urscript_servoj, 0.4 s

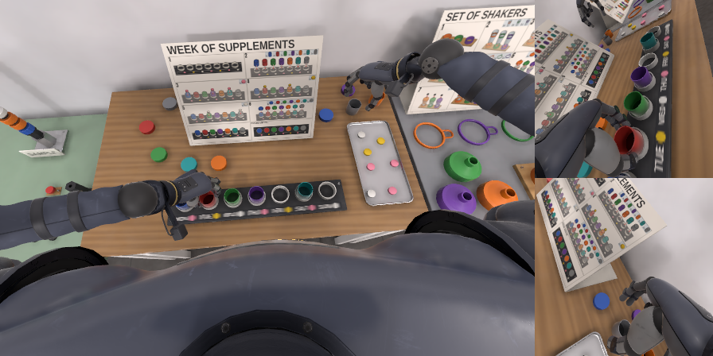R joints 46 67 -61 99 77 -44 -8, 533 -318 145, 0 0 -100, 82 57 0, 59, tips 15 10 125, 24 83 125, 6 84 126, -10 40 66, -21 39 59. L joints 37 64 -91 130 17 -37 36, 305 150 45, 0 0 -100, -61 79 0, 38, tips 15 -18 125, 24 -71 126, 6 -72 125, -10 -42 56, -22 -42 51. Torso joints 810. Base. Head -6 69. Camera 106 -5 675, 36 -4 -93, -10 -100 0
servoj([0.8104, 1.1732, -1.0724, 1.7312, 1.3482, -0.7634, -0.1400]) # right
rq_move(99) # right
set_thumb([0.015, 0.010, 0.125]) # right
set_index([0.024, 0.083, 0.125]) # right
set_middle([0.006, 0.084, 0.126]) # right
set_ring([-0.010, 0.040, 0.066]) # right
set_little([-0.021, 0.039, 0.059]) # right
servoj([0.6419, 1.1242, -1.5817, 2.2609, 0.2902, -0.6533, 0.6289]) # left
rq_move(153) # left
set_thumb([0.015, -0.018, 0.125]) # left
set_index([0.024, -0.071, 0.126]) # left
set_middle([0.006, -0.072, 0.125]) # left
set_ring([-0.010, -0.042, 0.056]) # left
set_little([-0.022, -0.042, 0.051]) # left
set_torso([0.810])
set_base([0.000, 0.000, 0.0000])
set_head([-0.0985, 1.2001])

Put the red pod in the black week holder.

servoj([0.8189, 1.1274, -1.0449, 1.5269, 1.2889, -0.7442, -0.0213]) # right
rq_move(98) # right
set_ring([-0.010, 0.040, 0.065]) # right
servoj([0.6599, 1.1420, -1.5743, 2.2981, 0.3165, -0.6775, 0.6243]) # left
rq_move(119) # left
set_thumb([0.015, -0.011, 0.124]) # left
set_index([0.024, -0.080, 0.126]) # left
set_middle([0.006, -0.080, 0.125]) # left
set_ring([-0.011, -0.043, 0.057]) # left
set_little([-0.022, -0.041, 0.053]) # left
set_base([0.000, 0.000, -0.0002])
set_head([-0.0977, 1.1987])
